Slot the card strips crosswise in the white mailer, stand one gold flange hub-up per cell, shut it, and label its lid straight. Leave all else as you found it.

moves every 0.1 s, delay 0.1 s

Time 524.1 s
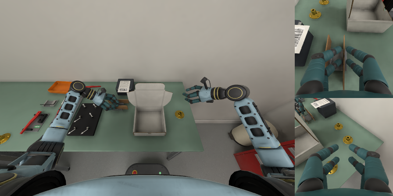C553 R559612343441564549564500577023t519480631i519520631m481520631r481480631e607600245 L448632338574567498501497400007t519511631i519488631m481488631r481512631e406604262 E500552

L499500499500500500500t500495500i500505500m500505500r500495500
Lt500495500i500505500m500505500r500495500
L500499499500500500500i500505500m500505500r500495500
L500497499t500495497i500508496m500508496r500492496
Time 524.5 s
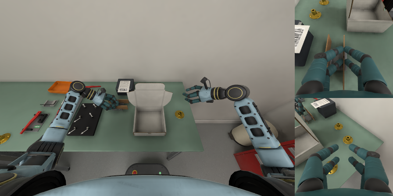C553 R559612343441564549564500577023t519480631i519520631m481520631r481480631e607600245 L448632338574567498501497400000t519506632i519492632m481492632r481508632e406604263 E500552

L500493499t500488492i500520488m500520488r500480488
L499484499t500480487i500530478m500531478r500469478
L498476499t500478486i500532476m500533475r500467475
L497469499t500479487i500531477m500532476r500468476
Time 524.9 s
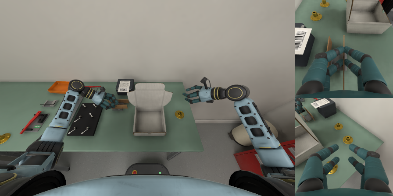C553 R559612343441564549564500577023t519480631i519520631m481520631r481480631e607600244 L448628338575567499501497400000t519505630i519495630m481494630r481506630e405603263 E500552

L496466499
L497471499
L498479499
L499488499
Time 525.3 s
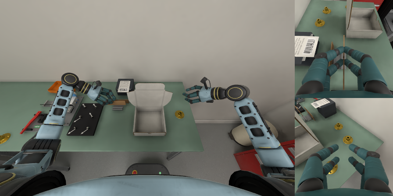C553 R559612343441564549564500577023t519480631i519520631m481520631r481480631e607600245 L447618338574567499501497400000t519504629i519495630m481494630r481506630e404601265 E500552

hold
hold
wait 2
L501494499501495499500
L502487499501489497500
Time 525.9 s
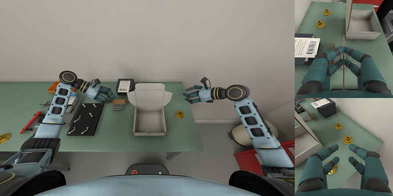C553 R559612343441564549564500577023t519480631i519520631m481520631r481480631e607600244 L447616338575567499501497400000t519504629i519495630m481494630r481506630e404601265 E500552

L504474497502478494500
L506464491502471493500
L507460476500473498500
L511463461497481504500
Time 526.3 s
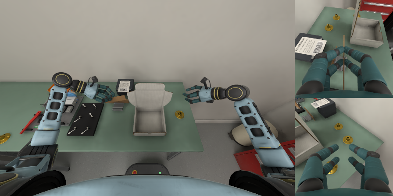C553 R559612343441564549564500577023t519480631i519520631m481520631r481480631e607600244 L448607337576562520527499404000t519504629i519495630m481494630r481506630e402605255 E500552

L524477454493492510500
L538492455490500513500
L551503463488501514500e505499517
L559509471488497512500
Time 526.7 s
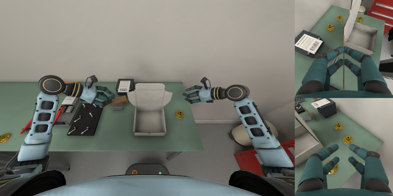C553 R559612343441564549564500577023t519480631i519520631m481520631r481480631e607600245 L460601321563575521537494407000t519504629i519495630m481494630r481506630e400604253 E500552

L564511478490490510500
L566512482493484508500
L566513486497476507500
L564514488500469505500
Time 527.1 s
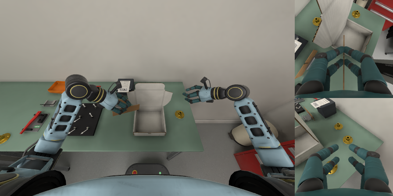C553 R559612343441564549564500577023t519480631i519520631m481520631r481480631e607600245 L479605315552583521550490414000t519504629i519495630m481494630r481506630e409606262 E500552

L556513489505464503500
L546512489509461501500
L534512490512460500500
R499499499 L524511490515460498500
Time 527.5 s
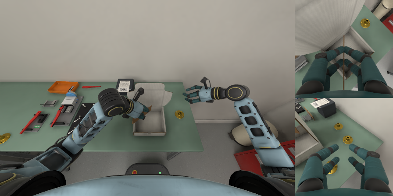C553 R559612343441564549564500577023t519480631i519520631m481520631r481480631e607600245 L497610313534583544582497443000t519504629i519495630m481494630r481506630e425612264 E500552

L516511490516461498500
L510511490517463497500e530512482
L506508492514470498500e528512478
L503505493511479498500e523510477
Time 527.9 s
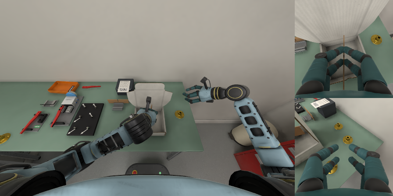C553 R559612343441564549564500577023t519480631i519520631m481520631r481480631e607600245 L502614311509572568599501486000t519504629i519495630m481494630r481506630e435616259 E500552

L500503495507488499500e514506483
hold
hold
L499500499
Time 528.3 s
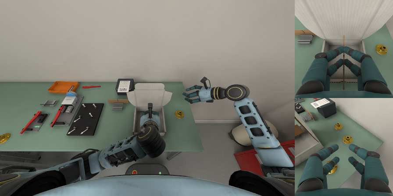C553 R559612343441564549564500577023t519480631i519520631m481520631r481480631e607600245 L502615310500567575600500500000t519504629i519495630m481494630r481506630e439618255 E500552

hold
L500500499
L499503501501499499500
L499508503e499503490
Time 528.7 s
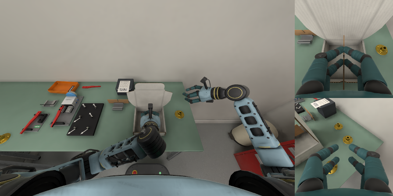C553 R559612343441564549564500577023t519480631i519520631m481520631r481480631e607600245 L503615310500566575600500501000t519504629i519495630m481494630r481506630e439618255 E500552

L499517503501499498500e497505481
L499524502e496506474
L498530500e495505472
L498531499501500500500
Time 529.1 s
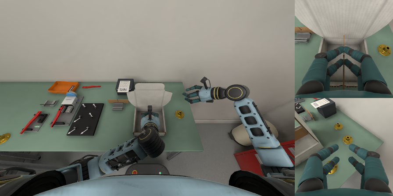C553 R559612343441564549564500577023t519480631i519520631m481520631r481480631e607600245 L503623311500566575600498502000t519504629i519495630m481494630r481506630e438619247 E500552

L499528499
L499522499
L499514499
L499508499
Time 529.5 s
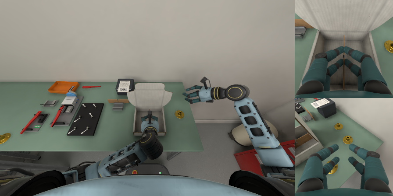C553 R559612343441564549564500577023t519480631i519520631m481520631r481480631e607600245 L503631311500565576600499502000t519504629i519495630m481494630r481506630e435620243 E500552

L499504499
hold
hold
hold
hold
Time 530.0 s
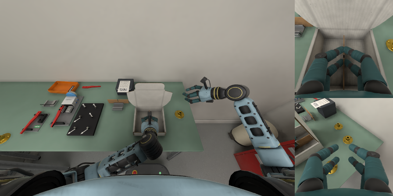C553 R559612343441564549564500577023t519480631i519520631m481520631r481480631e607600245 L503632312500565576600499502000t519504629i519495630m481494630r481506630e435620243 E500552

hold
hold
L498499499
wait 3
L499500499500499500500t500480487m500532477r500468477
Lt500487492i500522485m500523485r500477485
Lt500501499i500504497m500505496r500495496
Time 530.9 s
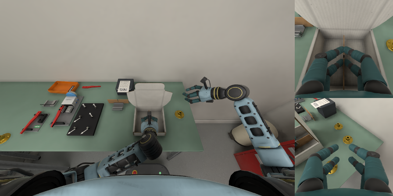C553 R559612343441564549564500577023t519480631i519520631m481520631r481480631e607600245 L502632311499565576600499502000t519505629i519495630m481494630r481506630e435620243 E500552

Lt500511502i500490501m500491501r500508501
Lt500511502i500489502m500489501r500511501
L500499499m500489501r500511501
L500496499i500494501m500494501r500506501
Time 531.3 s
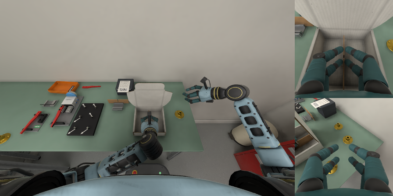C553 R559612343441564549564500577023t519480631i519520631m481520631r481480631e607600245 L502632311499565576600499502013t519515631i519486631m481485631r481515631e435620243 E500552

L499490499m500499500r500502500
L499478497r500499500
L499468496499502500500r500499500e507499507
L499465500494510500500e506498514
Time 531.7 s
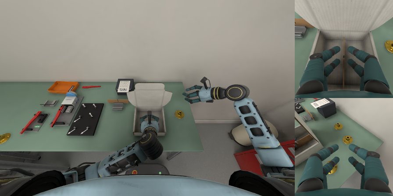C553 R559612343441564549564500577023t519480631i519520631m481520631r481480631e607600245 L502626311500566575600499502017t519516631i519483631m481483631r481517631e437620243 E500552

L498470507488519501500e503497520
L494481514482527501500e497496522
L488490517480533500500e489495522
L476495515481537498500e475494517
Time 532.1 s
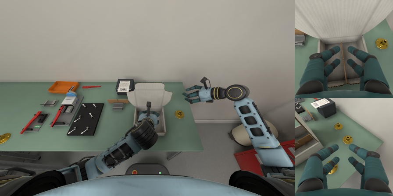C553 R559612343441564549564500577023t519480631i519520631m481520631r481480631e607600245 L502619314515577562598498479017t519517631i519483631m481483631r481517631e436619251 E500552

L463498512484538495500
L448497507489537493500
L437498505494534492500
L431496504499530492500
